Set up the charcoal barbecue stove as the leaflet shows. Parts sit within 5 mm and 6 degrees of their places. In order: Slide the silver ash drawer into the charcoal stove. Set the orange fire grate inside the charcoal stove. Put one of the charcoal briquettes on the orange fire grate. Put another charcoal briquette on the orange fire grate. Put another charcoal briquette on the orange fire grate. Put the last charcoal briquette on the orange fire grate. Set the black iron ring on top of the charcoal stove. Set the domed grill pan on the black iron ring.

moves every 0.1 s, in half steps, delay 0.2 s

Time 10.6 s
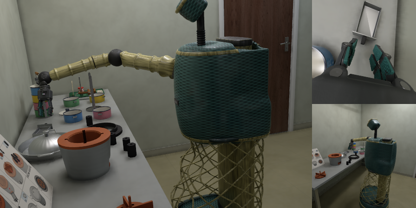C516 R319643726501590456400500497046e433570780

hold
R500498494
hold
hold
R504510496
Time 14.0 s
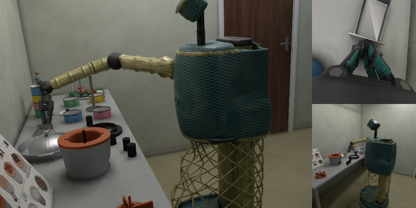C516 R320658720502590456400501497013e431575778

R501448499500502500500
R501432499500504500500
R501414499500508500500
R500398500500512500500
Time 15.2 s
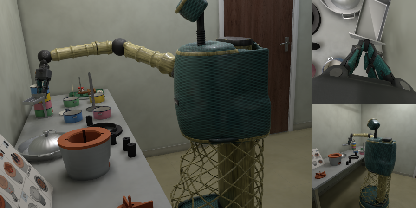C516 R324603716490590458403500522013e442550785

R574452433499518499500
R578470428499518499500
R584484429499516499500
R585492427499514499500
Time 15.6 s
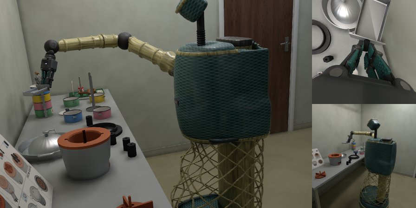C516 R340592702484590460407500537013e451543790

R587498426499514499500
R585498424499514499500
R584498423499514499500
R584498423499514499500
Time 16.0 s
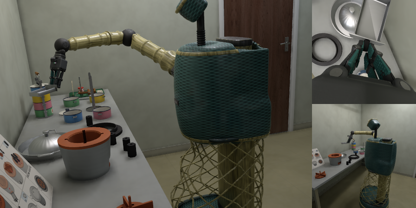C516 R356592689480590462411500546013e455539793

R585498424499514499500
R585498427500516500500
R585498427500516500500
R584498426499514499500
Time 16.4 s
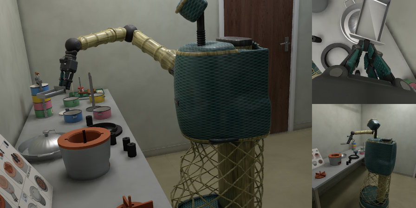C516 R376592671475590465418500558013e458530791

R584500426499514499500
R585498424499514499500
R587498426499514499500
R584498426500514500500
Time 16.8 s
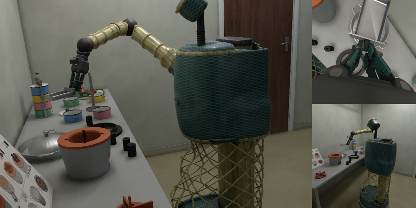C516 R392592658472590467424500565013e459522785

R584500426500516500500
R584500426499516499500
R587500426499514499500
R585498427500514500500
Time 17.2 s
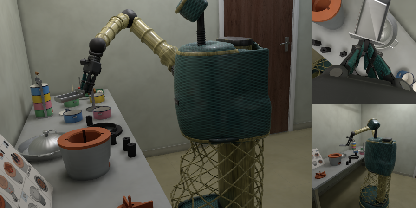C516 R410592642468590471433500574013e460508772

R585498424500514500500
R585498424497514500500
R585500427499514499500
R584500429499514499500
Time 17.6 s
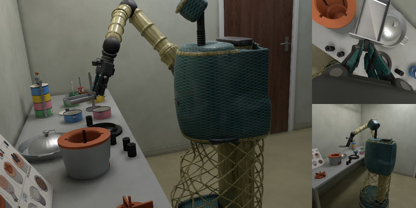C516 R431591624465590475443500582013e463490748

R584500426500516500500
R587500426500516500500
R587498426499514499500
R584498429499514499500
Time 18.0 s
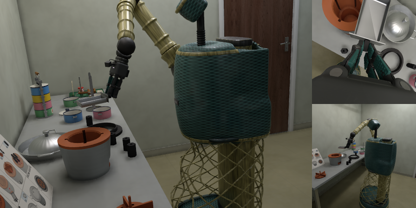C516 R447592611462590480452499588013e468481730

R584502429497514500500
R584504426499516501500e515490400
R585514427500516500500e507500394
R577528430499518499500
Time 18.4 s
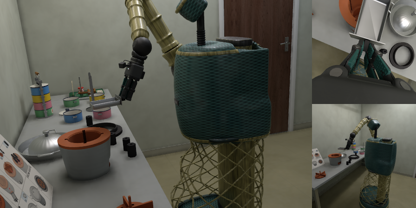C516 R468592593459590484464500593013e479472701

R572546437499520499500
R568564444500520500500e524514380
R551584457500520500500e497534384
R532598470499518499500e494540390
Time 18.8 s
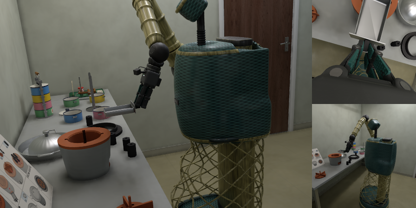C516 R482599581458590490476500597013e484471682

R519602482499516499500e473552405
R512596492499516501500e471554417
R504578499499512501500e468550440
R501556501500508500500e460544461
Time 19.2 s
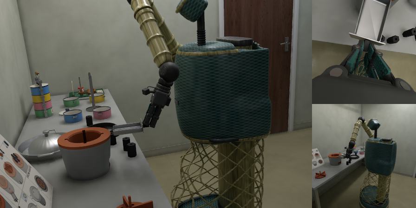C516 R489623575457590496491500600013e481483654

R501532501e469530479
R500516500500502500500
hold
hold
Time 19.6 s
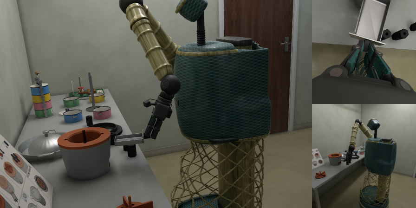C516 R489631575457590498495500600013e475490648

hold
R499500501
hold
hold
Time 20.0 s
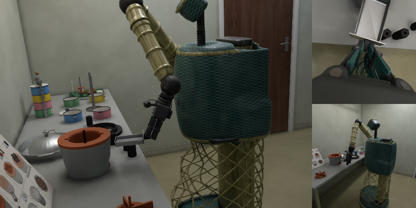C516 R489631575457590498495500600013e475490648

hold
R497512500e476518495
R494526500499500501500e456538489
R493542498e465538478
R493550498499500501500e482534470
R494552500e474542472
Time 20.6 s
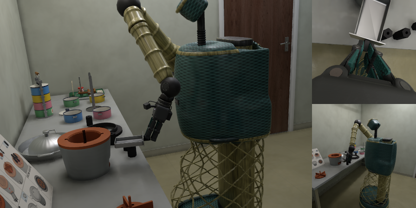C516 R488635575457590498495500600013e469496645

R493552498499500501500e458554476
R487550498e461550479
R484544498499500501500e459550486
R482526495e452548502
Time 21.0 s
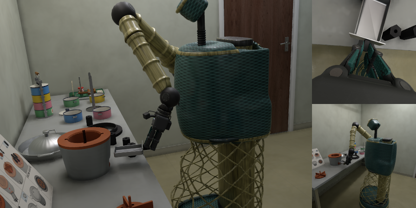C516 R487645575457590497495501600013e464503641

R475512494e462534509
R472502491
R478498488
R486498491499498501500
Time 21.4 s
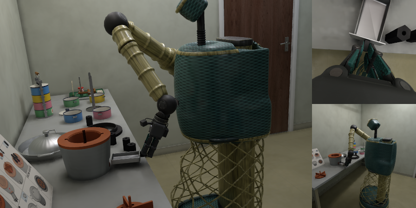C516 R482652574457590497495501600013e454513640

R486500500499492501500
R480500508500486500500
R476500512500482500500
R467500515499482501500
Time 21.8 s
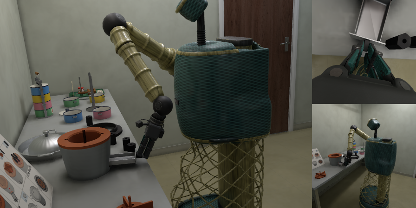C516 R478652573457590496494501600013e453514642

R460502516499482501500
R450500511501482501500
R445502508501486501500
R441500498
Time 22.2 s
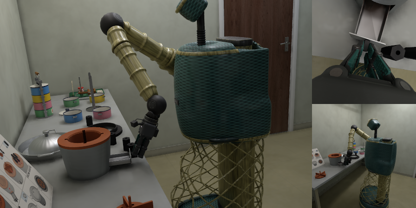C516 R471652576457590490481502598013e448513649

R438502490500498500500
R441500487
R445500489
R461500490
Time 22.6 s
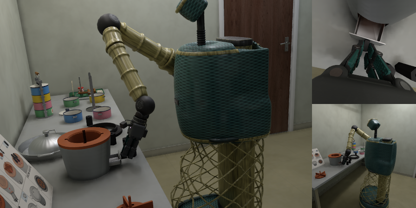C516 R459653576458590488475501597013e443514656

R475502494
R482502495
R486502497
hold
